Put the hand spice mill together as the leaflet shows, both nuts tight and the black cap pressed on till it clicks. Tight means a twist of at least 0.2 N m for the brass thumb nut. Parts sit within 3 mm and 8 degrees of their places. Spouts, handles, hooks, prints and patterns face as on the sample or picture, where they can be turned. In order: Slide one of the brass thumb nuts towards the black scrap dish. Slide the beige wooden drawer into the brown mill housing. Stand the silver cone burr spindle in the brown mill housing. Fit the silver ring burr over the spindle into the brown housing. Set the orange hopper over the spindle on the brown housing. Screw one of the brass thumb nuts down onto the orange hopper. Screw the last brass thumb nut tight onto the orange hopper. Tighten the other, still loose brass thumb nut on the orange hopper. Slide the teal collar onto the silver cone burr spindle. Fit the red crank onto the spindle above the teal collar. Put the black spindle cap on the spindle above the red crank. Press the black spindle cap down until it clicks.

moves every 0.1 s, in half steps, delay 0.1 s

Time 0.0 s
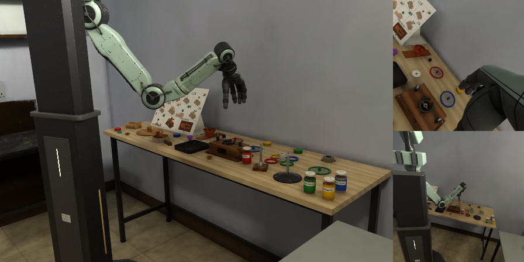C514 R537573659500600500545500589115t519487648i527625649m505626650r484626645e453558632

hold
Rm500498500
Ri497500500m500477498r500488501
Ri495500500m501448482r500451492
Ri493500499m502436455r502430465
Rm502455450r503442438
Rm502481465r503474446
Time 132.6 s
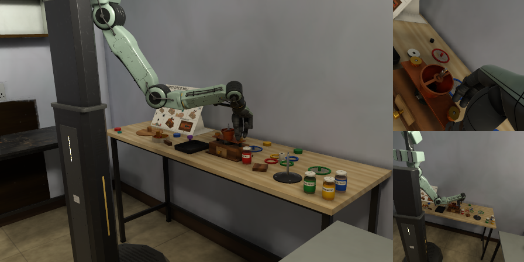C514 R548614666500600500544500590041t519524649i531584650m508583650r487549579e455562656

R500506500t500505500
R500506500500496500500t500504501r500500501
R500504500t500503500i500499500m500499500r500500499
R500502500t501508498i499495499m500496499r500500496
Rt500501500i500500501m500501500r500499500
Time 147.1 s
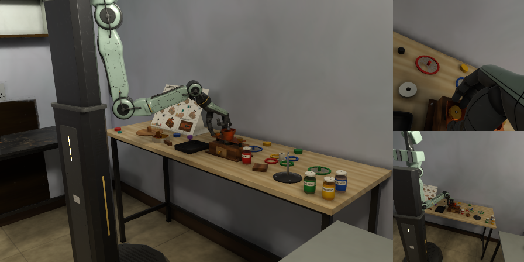C514 R523616694500600500595500530038t517527648i531585650m508582650r487549575e412576669

hold
Rt501501500r500500502
R500498500
hold
R500496500
R500486500
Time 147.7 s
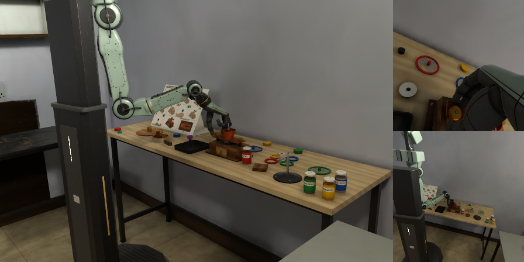C514 R523615695500600500595500530037t519528649i530584649m508584650r487549580e412576669

R500476500
R500474500
R500478500
R500486500
hold
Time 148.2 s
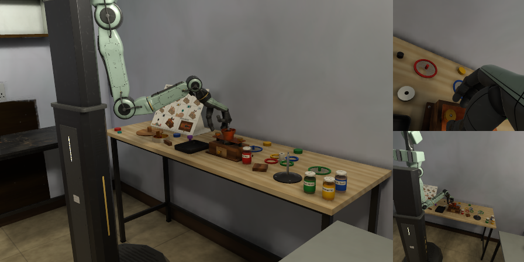C514 R523610695500600500595499530037t519528649i530584649m508584650r487549580e413576669

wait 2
Rt500496501i499505502m500495498
Rt500483502i497518503m499480484
Rt500471501i493531501m499469461
Rt501469499i493528498m500478455
Rt501476498i493521496m501491461
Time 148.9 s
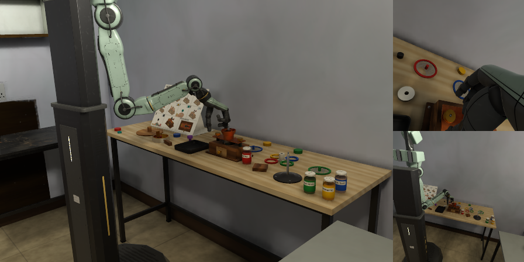C514 R523609694500600500595500530058t519506651i525610652m506556620r487549580e413576669

Rt500486497m501498482
Rm501498492
Rm500500496
R499496502t500506501i499499500
R494480506t500510501i499496501m500501498
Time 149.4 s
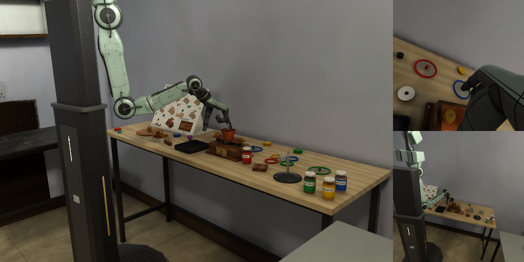C514 R522609695500600500595500530082t519488647i520625649m508552591r487549580e413576669

R486462515t500512501i499493501
R465462537t500511500i500491501
R442474558500498500500t500511500i500490500
R430488570t500511500i500490500
R427502575500498500500t500511500i500490500
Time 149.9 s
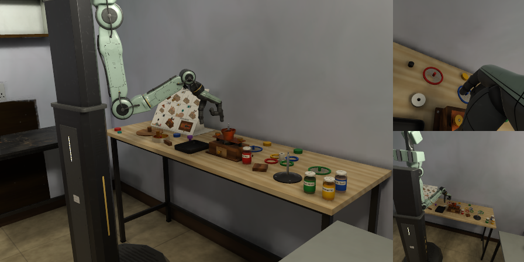C514 R513602704501600500595499531057t519506649i519611650m508553590r487549580e409576670

R427508575502496501500t500511500i500490500
R427510575t500511500i500489500
R427512575502498501500t500510500i500489500
R427512575502496501500t500508500i500489500
R428510573t500508500i500489500
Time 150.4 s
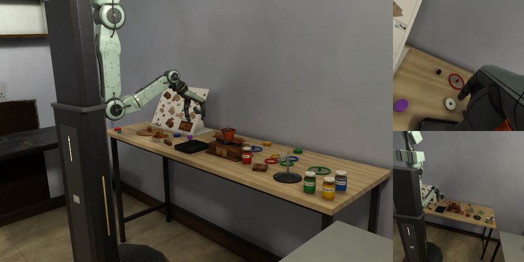C514 R493604725501600500594499533032t519523649i519594650m508553590r487549580e399576665

R426512572502496501500t500502500i500495500
R425512571t500502500i500495500
R423510570502496501500
R420510568t501509498i501489498m500500498r500500498
R419512565t500502500i500498500m499500500r500499500
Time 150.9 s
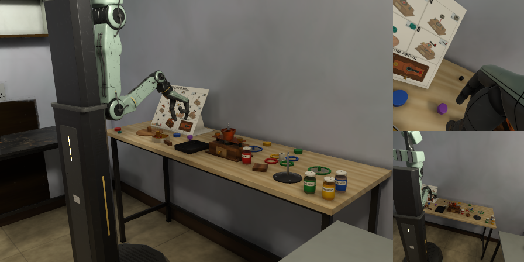C514 R471607745502600501593498536022t519528649i520585650m508552589r487549580e399576661

R419510565500496500500t501505499i501495499m500500499r500500499
R420510563t500497501i500503501m500500501r500500501
R417510561501496503500
R415512560501496503500
R413510559502496501500i499501500
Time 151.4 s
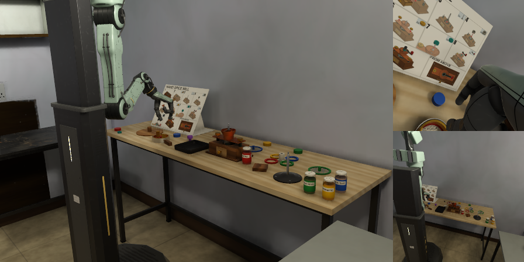C514 R448610762503600500592497538019t520530649i520583650m508552589r487548579e403576664

R413510556
R412510553501496503500
R412510553501496503500
R411510551
R410510550499496502500
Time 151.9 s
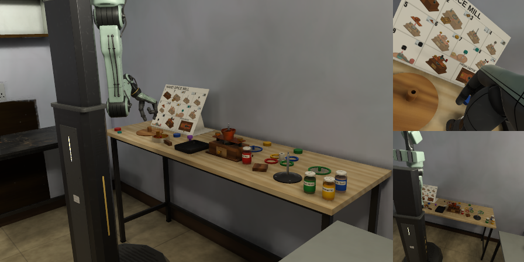C514 R424613777503600501591497541020t520529649i520583650m508552589r487548580e404576676

R408510549500496500500
R408508549502496501500
R408508549
R410510550
R411512548499498502500
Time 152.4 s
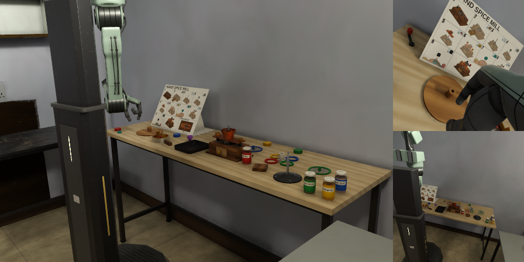C514 R398615791504600502590496543020t520529649i520583650m508552589r487548580e397574691

R410516545499496502500
R416526544
R427534537502498501500
R452538524
R478538512
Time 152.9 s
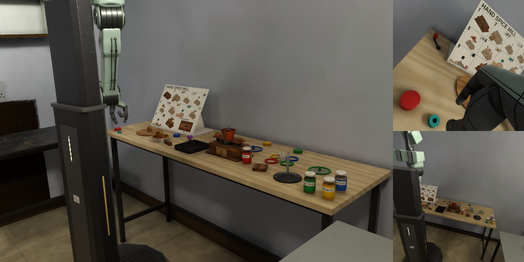C514 R375623803504600501589496544020t520529649i520583650m508552589r487548580e386567706

R495524504
R500506500
hold
hold
R500518504500498500500
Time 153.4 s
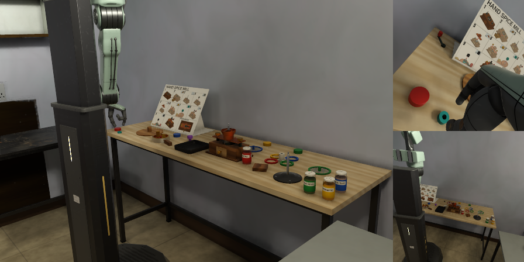C514 R374627804503600502589496545020t520529649i520583650m508552589r487548580e384566708

R497534508
R497538505
R498532503
R500526500
R500520500
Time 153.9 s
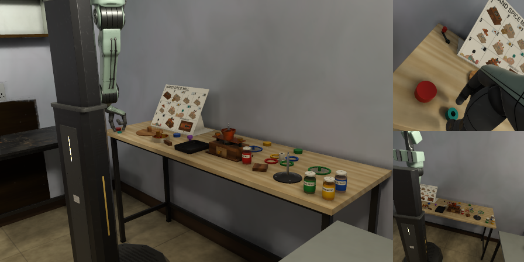C514 R373635805503600501589496545020t520529649i520583650m508552589r487548580e384565710

hold
R500502500
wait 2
Rt500504500i501497500
Rt500505500i501495500
Rt500505500
Rt500505500i500495500
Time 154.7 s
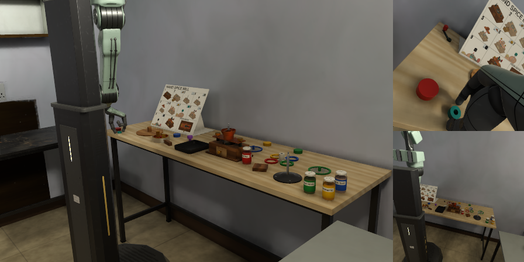C514 R373637805503600502589496545016t520532649i521581650m508552589r487548580e383565710

Rt500504500i500495500
Rt500504500i500495500
Rt500502499i500498499
Rt500506498i501495498m500500499r500500499
Rt500510497i501492497m500500496r500500496
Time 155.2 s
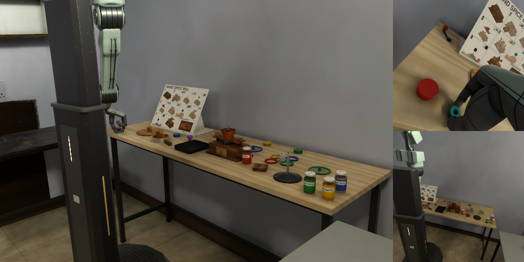C514 R373637805503600502589496545010t520535649i521576650m508552589r487548580e383565710

Ri501491498
Rt501510498m500500496r500500496
Rm500500496r500500497
Rm500500496r500500497
Rm500500496r500501497
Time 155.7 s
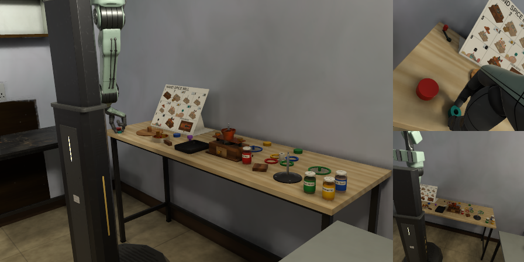C514 R373637805503600502589496545009t519536648i521576650m508553584r487549574e383565710

hold
R503488499m500500496r500501497
R504468498
R515448491t502509498m500501497r500501497
R537434478
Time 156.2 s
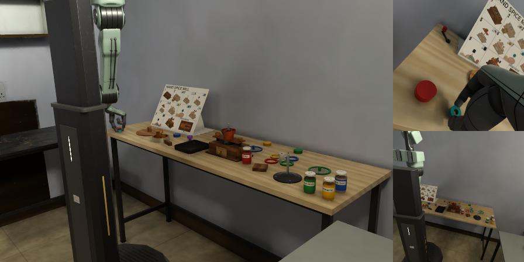C514 R374634805503600502589496545009t519537649i521576650m508553578r487550570e384566709

R559434466500498500500
R577446456m500501499r500501499
R587460451
R591470449
R591476449
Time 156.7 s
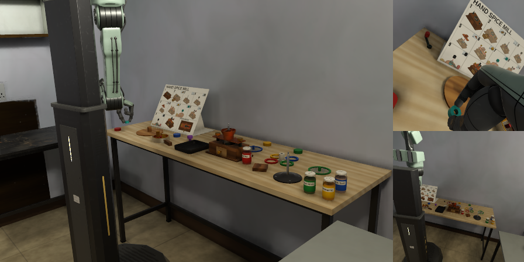C514 R390618795503600502589497546010t520537649i521576650m508554576r487551568e394572696

R592480447498498499500
R592482447
R592484447
R592484447501500498500
R592484447
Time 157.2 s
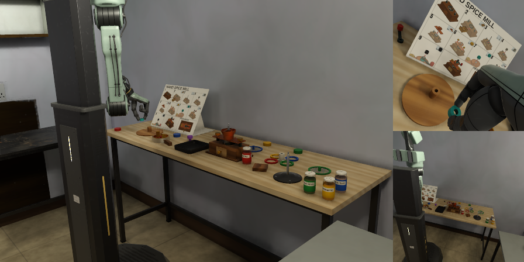C514 R416612781502600501588497547010t520537649i521576650m508555576r487551567e403576679

R591484446
R589482445499498497500
R590482443
R588484442
R587484441
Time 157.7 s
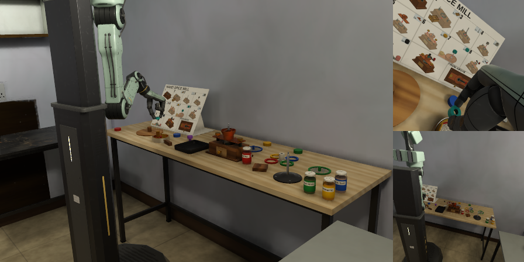C514 R441607765502600502587497549010t520537649i521576650m508555576r487551567e404576664

R584482442
R579482441
R578484440498498499500
R575484441
R575484441
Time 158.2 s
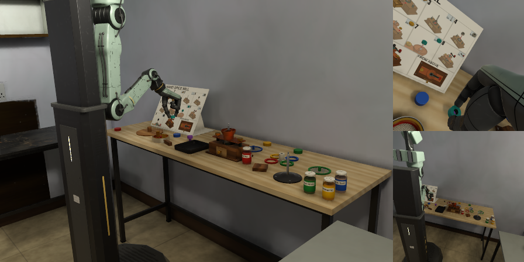C514 R464603749502600502587497550010t520537649i521576650m508555576r487551567e399576659

R574484438
R573482437499500497500
R571482436
R572484434
R571484431500498500500
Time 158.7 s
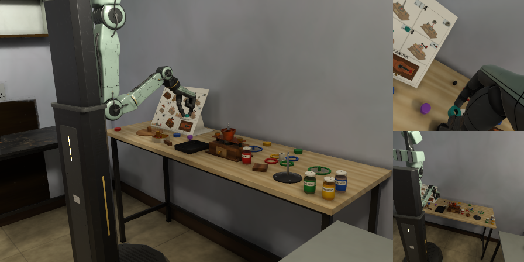C514 R485598731503600502586497550010t520537649i521576650m508555576r487551567e397576663

R572484430
R575482426
R574480424498500499500
R573482425
R573482425498500499500
